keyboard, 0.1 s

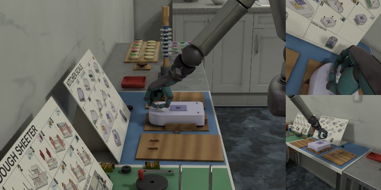R 40 573 1500, -4 100 1, -95 -5 32, 3, tips 18 33 106, 18 59 108, 7 44 65, -10 41 58, -22 41 53. Base. Camera 641, -1 33 94, 100 2 0

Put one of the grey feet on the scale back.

> x3
